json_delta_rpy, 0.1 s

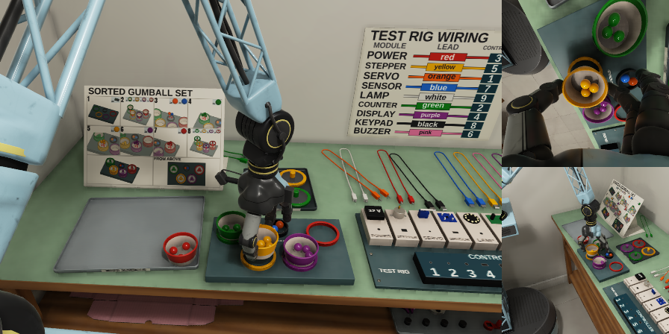R 575 -214 91, 0 0 -100, 95 -32 0, 69, tips 0 -48 176, 30 95 176, 0 44 178, -30 94 176. Camera -47 -240 679, 84 7 -54, 9 -100 1

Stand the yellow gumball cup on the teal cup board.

{"arm": {"position": {"x": 0.1, "y": 0.3, "z": -1.1}, "grip": 0.36}}
